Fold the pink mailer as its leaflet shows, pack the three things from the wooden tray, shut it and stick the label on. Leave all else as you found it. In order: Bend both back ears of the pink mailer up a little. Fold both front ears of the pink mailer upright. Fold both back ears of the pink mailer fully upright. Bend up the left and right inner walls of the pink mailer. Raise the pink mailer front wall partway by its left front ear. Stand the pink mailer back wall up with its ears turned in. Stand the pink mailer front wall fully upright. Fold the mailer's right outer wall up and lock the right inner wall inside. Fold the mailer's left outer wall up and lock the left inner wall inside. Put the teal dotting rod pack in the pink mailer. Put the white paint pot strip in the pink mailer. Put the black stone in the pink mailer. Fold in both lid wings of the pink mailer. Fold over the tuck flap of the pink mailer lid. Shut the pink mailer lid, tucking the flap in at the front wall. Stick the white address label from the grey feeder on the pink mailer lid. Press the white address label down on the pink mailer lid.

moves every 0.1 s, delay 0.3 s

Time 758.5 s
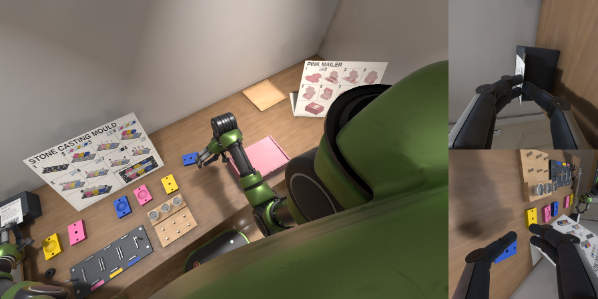C560 R477689342439572467437431466020t500481646i512518647m488518647e538655279 L289706280447520582511598483000t500505645i512492647m488492646e394639225

L515482479
L518476476500500500500
L522465469497500498500
L527456464494500496500
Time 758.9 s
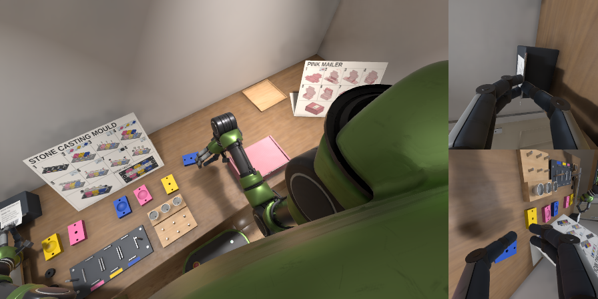C560 R477689342439572467437431466020t500481646i512518647m488518647e538655279 L291704277447521582511598483000t500504644i512493647m488492646e398642223

L534452464491500495500t500487494m500513494
L543454471490500494500
L554465488489500493500
L563477504488501492500
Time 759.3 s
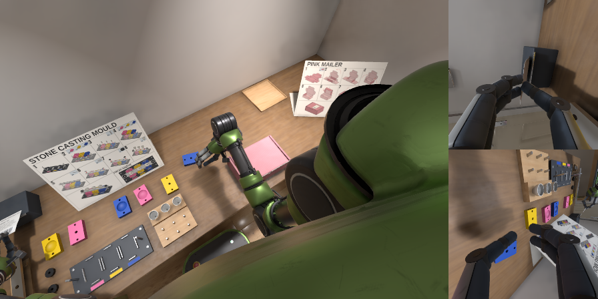C560 R477689342439572467437431466020t500481646i512518647m488518647e538655279 L297694267447524581513597480000t500504644i512493647m488492646e410648219

L568488517487501491500
L570493523487501491500
L570495525488501492500
L570496525489501492500
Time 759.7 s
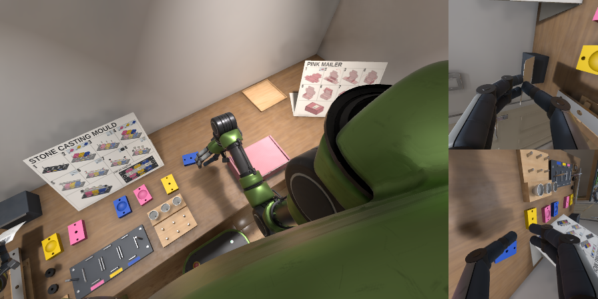C560 R477689342439572467437431466020t500481646i512518647m488518647e538655280 L314681261449539577521592467000t500505645i512493647m488492646e424653218

L569496525490502493500
L569496525490502493500
L569497525491502494500
L569497524493501495500
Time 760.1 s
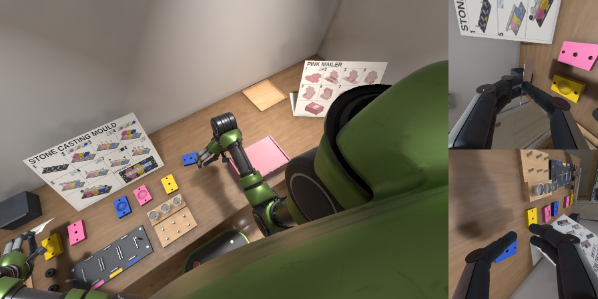C560 R477689342439572467437431466020t500481646i512518647m488518647e538655279 L337680268454555570530584454000t500505645i512493647m488492646e439655218

L569498524495501496500
L569498524496501497500
L569499524
L569499523
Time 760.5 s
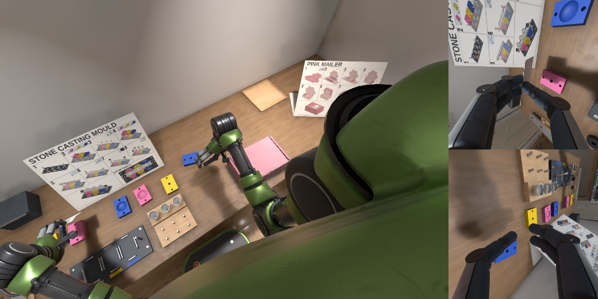C560 R477689342439572467437431466020t500481646i512518647m488518647e537655279 L361679277459566564535575444000t500505645i512493647m488492646e451655214

L569500523502501500500
L569500523504502501500
L569501523506502503500
L570501523508502504500
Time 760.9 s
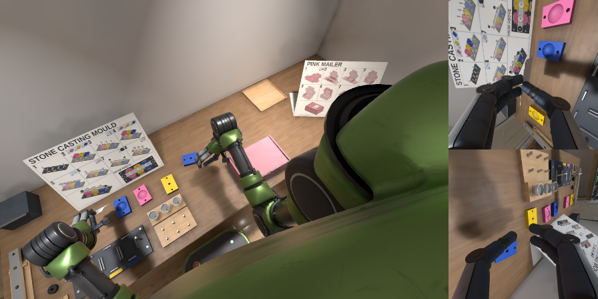C560 R476689342439572467437431466020t500481646i512518647m488518647e537655279 L384679285461569561536572441000t500505645i512493647m488492646e458654204

L570502523510501505500
L570503523512501506500
L570503523513502507500
L570504524514502507500
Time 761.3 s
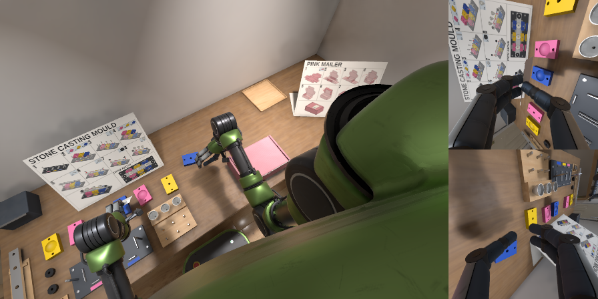C560 R476689342439572467437431466020t500481646i512518647m488518647e537655279 L408679293459565564533576445000t500505645i512493647m488492646e457651190

L570504524515502508500
L570504524515501508500
L571504523515501508500t500488494m500514493
L570505523515502508500
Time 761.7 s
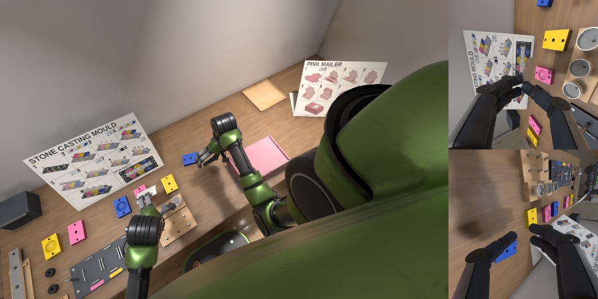C560 R476689342439572467437431466020t500481646i512518647m488518647e537655280 L431679301455552573526586455000t500505645i512493647m488492646e442649184

L566513521514502508500
L558519518512502507500
L540517511508501504500
L520510505
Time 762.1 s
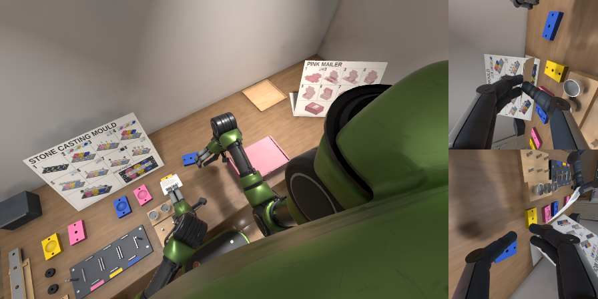C560 R476689342439572467437431466020t500481646i512518647m488518647e537655279 L455680310451533581517594471000t500505645i512493647m488493646e433652197

hold
hold
hold
hold
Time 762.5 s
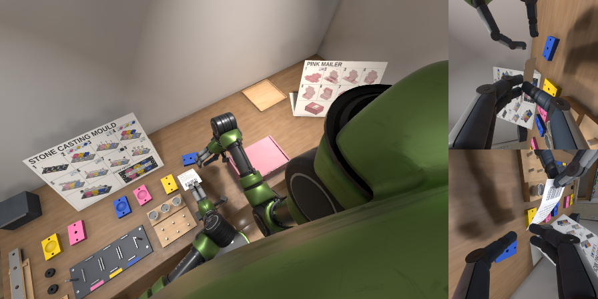C560 R476689342439572467437431466020t500481646i512518647m488518647e537655279 L470686314450521584510598482000t500505645i512493647m488493646e437655208

hold
hold
L499500498
hold
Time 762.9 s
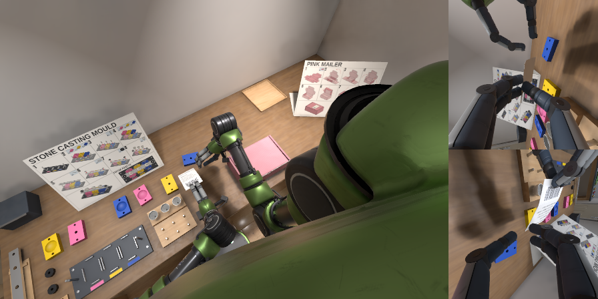C560 R476689342439572467437431466020t500481646i512518647m488518647e537655279 L470686315450521584510598482000t500505645i512493647m488493646e437655208

hold
hold
hold
B500498500
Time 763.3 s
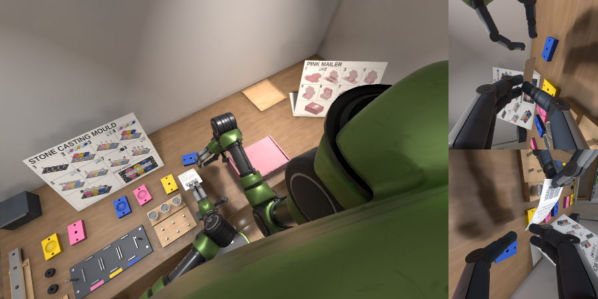C560 R476689342439572467437431466020t500481646i512518647m488518647e537655279 L470686315450521584510598482000t500505645i512493647m488493646e437654208

B499491500
B497480500
Lt500489495i500514493 B496469500
B495460500
B494452499
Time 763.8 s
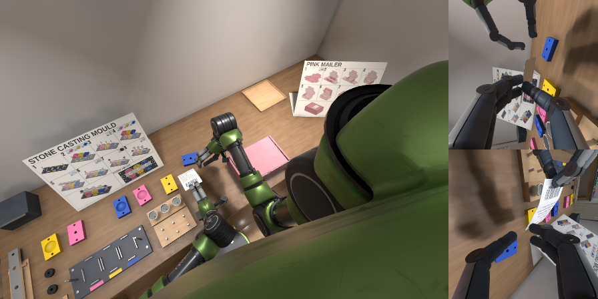C560 R477689342439572467436431466020t500481646i512518647m488518647e538655280 L470686315451521584511598482000t500505645i512493647m488493646e438654208

B492445499
B492439500
B492435500
B491434500
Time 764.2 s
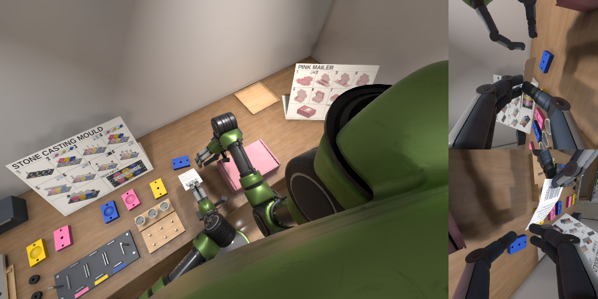C560 R477689342439572467437431466020t500481646i512518647m488518647e538655280 L471686315451521584510598482000t500505645i512493647m488493646e438655208

B491434499
B491435499
B492437499
B492443500
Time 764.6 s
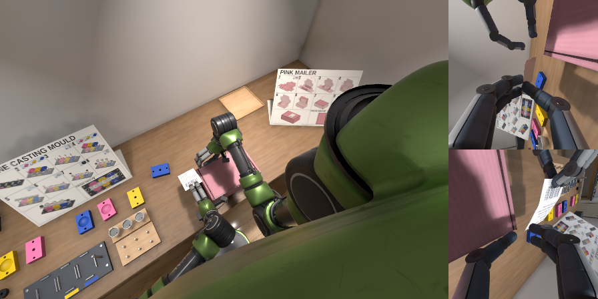C560 R476689342439572467437431466020t500481646i512518647m488518647e537655279 L470686315451521584510598482000t500505645i512493647m488493646e437654208

B494449500
B494457500
B496466500
B497476500
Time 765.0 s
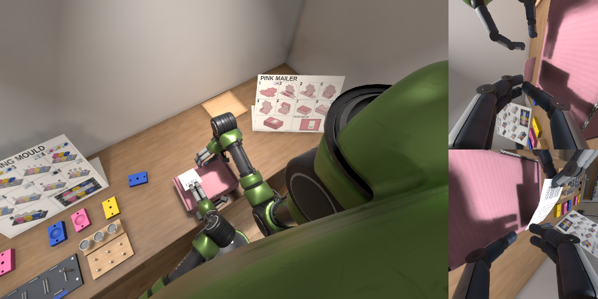C560 R476689342439572467437430466020t500481646i512518647m488518647e536655279 L470686314450521584510598482000t500505645i512493647m488493646e436654207

B498487500
hold
L498499498
hold
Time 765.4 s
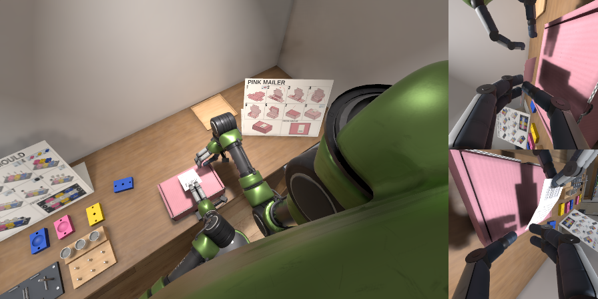C560 R475689342439572467437430466020t500481646i512518647m488518647e536655279 L469686314450521584510598482000t500505645i512493647m488493646e435654207

hold
hold
hold
hold
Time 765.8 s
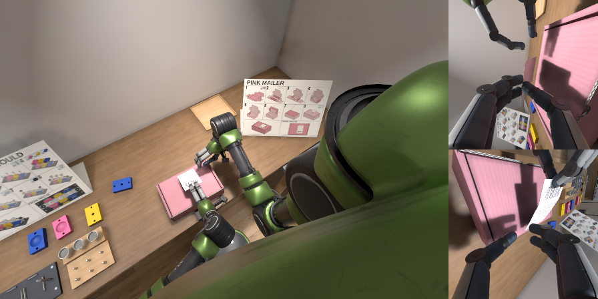C560 R476689342439572467437431466020t500481646i512518647m488518647e538655280 L470686315450521584511598482000t500505645i512493647m488493646e437654208

hold
hold
L504505498
L507510497
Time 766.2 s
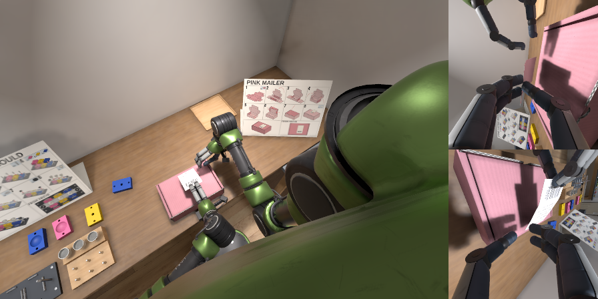C560 R476689342439572467437431466020t500481646i512518647m488518647e537655279 L470686314450521584510598482000t500505645i512493647m488493646e437654207

R496500498 L508513497500500499500
R491501496 L505514498498500498500
R483501491 L502514498492500495500
R477502486 L501514497486500492500
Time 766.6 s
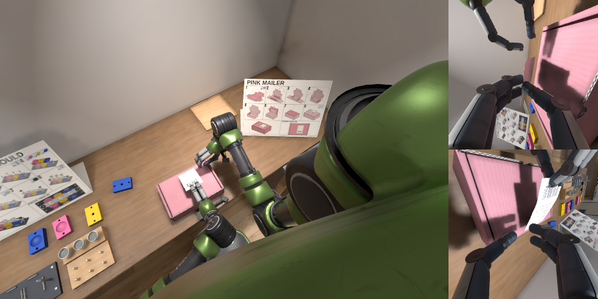C560 R476689342439572467437431466020t500481646i512518647m488518647e537655279 L471687314450521584510598482000t500505645i512493647m488493646e438655208

R471505482 L501513496482500489500
R469508481 L501512496480500488500
R470511481 L502511497480500488500
R474513483 L502509498481500489500
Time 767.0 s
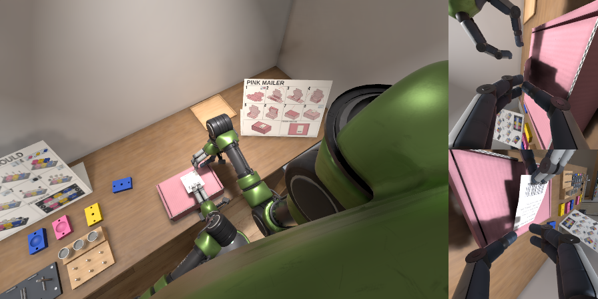C560 R471690340439572467437431466020t500481646i512518647m488518647e537655279 L472692314451529582515596475000t500505645i512493647m488493646e438655209

R481515488 L502506498486500492500
R488515492
R494515496
R498513497
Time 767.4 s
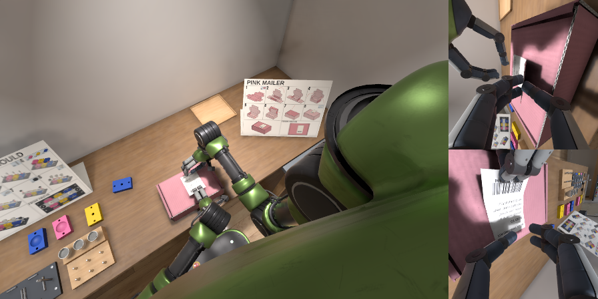C560 R461693334439572467436431466020t500481646i512518647m488518647e536655279 L473697313457554573527584454000t500505645i512493647m488493646e441655211

hold
Rt500497501
R500503498t500495501
Rt500493502
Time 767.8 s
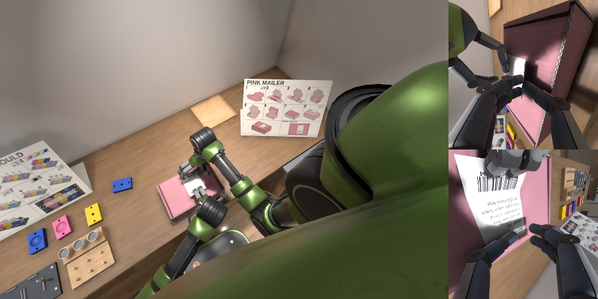C560 R458698332439572467437431466018t500483645i512518647m488518647e536655279 L473698312459560569531580448000t500505645i512493647m488493646e442655212

Rt500492502
Rt500491503 Lt500492497i500511495m500510495
Rt500490503 Lt500497499i500504499m500504499
Rt500489503 Lt500501500i500499500m500499500
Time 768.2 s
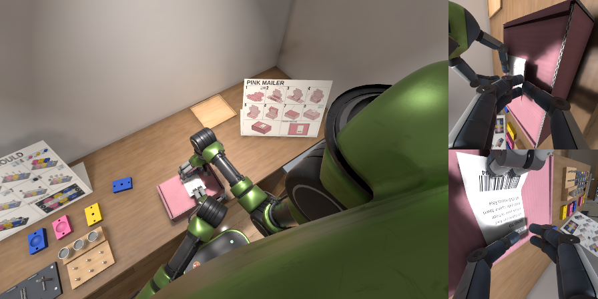C560 R458699332439572467437431466015t500486644i512518647m488518647e536655279 L473698312459560569531580448000t500505645i512493647m488493646e442655212

Rt500489503 Lt500502500i500498500m500498500
Rt500488503 Lt500503500i500497500m500496500
Rt500487504 Lt500504500i500495500m500495500
Lt500511500i500493500m500493500
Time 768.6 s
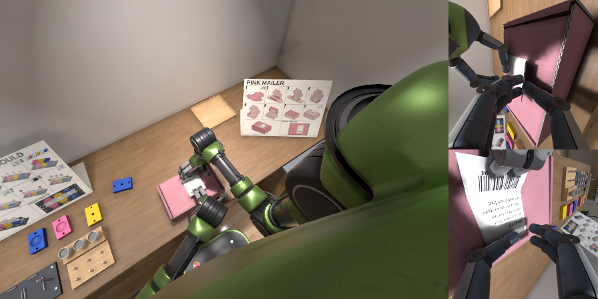C560 R458699333439572467437431466016t500485644i512518647m488518647e536655279 L473698313459560569531580448000t500506646i512492647m488493646e442655212

Rt500486504 Lt500511499
Rt500486504 Lt500511499
Rt500485504
hold
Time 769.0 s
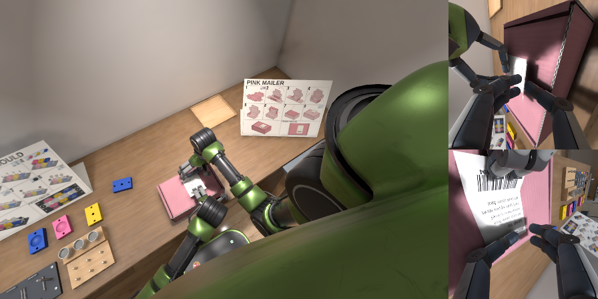C560 R458699333439572467437431466017t500484644i512518647m488518647e536655279 L473698313459560569530580448006t500511646i512488647m488488646e442655212

Rt500484504 L501498497498500498500
L502496495495501497500t500502501
Rt500483504 L505496492494500496500t500501501
L507497488494500497500t500499501
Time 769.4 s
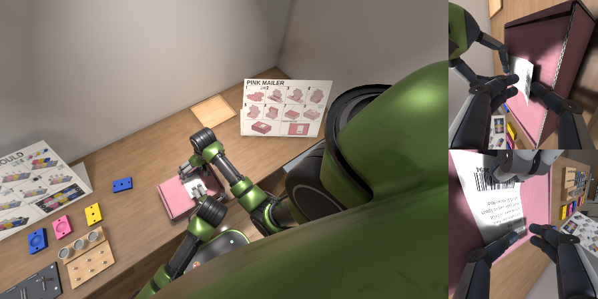C560 R458699332439572467437431466018t500484645i512518647m488518647e536655279 L473698313459560569530580448018t500520644i512485647m488485646e442655212

Rt500482504 L510498483494500497500t500497500
L511499479495500497500t500496500
Rt500482504 L512503476498500499500
Rt500481504 L514508473503500501500
